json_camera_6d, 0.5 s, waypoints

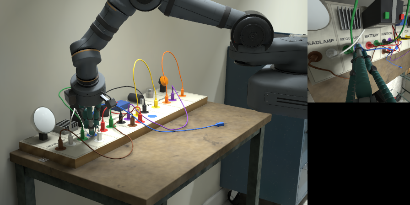R -196 76 1528, -4 71 71, -9 -71 70, 21. Base. Camera 585, 1 -96 -29
{"arm": {"position": [-0.196, 0.076, 1.528], "rotation": [-0.995, 0.039, -0.089, -0.090, -0.706, 0.702], "gripper": 0.021}, "base": [0.000, 0.000, 0.000]}

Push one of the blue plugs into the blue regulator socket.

{"arm": {"position": [-0.196, 0.076, 1.528], "rotation": [-0.995, 0.043, -0.088, -0.092, -0.706, 0.702], "gripper": 0.000}, "base": [0.000, 0.000, 0.000]}
